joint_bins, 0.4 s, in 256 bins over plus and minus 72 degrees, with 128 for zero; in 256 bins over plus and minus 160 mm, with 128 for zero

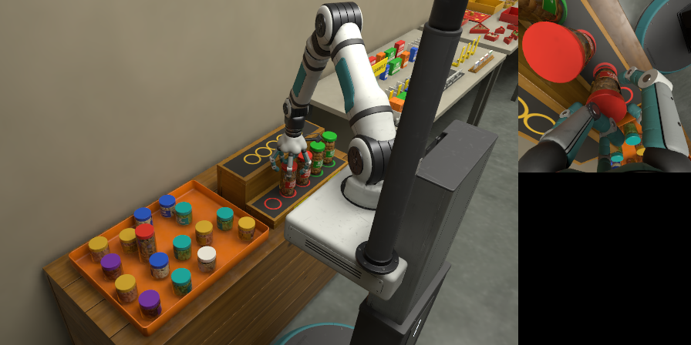R joints 31 46 109 1 25 -120, 479 -252 165, 1 0 -100, 4 100 0, 65, tips 0 28 100, 44 -15 147, 28 38 146, -28 37 146, -44 -15 148. Torso joints 781. Base. Camera -261 839 1141, 50 -62 -61, -76 -65 4

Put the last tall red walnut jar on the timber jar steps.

128 127 128 128 129 128 101 128 128 128 127 128 128 127 127 129 128 127 129 128 128 127 128 128 128 128
